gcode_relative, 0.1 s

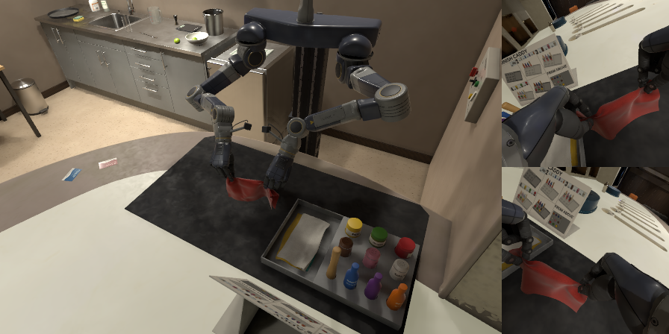R 536 -94 171, 0 26 -97, 100 7 2, 0, tips 15 39 126, 17 52 126, 6 45 62, -10 43 56, -22 42 51. L 522 50 170, 3 -25 -97, -100 -4 -2, 0, tips 17 -38 123, 21 -51 125, 6 -45 63, -10 -43 56, -22 -42 51. Base. Camera 1260 360 989, -66 -34 -67, -42 91 -4

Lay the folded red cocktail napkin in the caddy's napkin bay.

T1 G91 G1 X-0.2 Y0.3 Z0.2
T2 G91 G1 X-0.2 Y0.3 Z0.1
M100 (base) 15.5 16.7 0.5
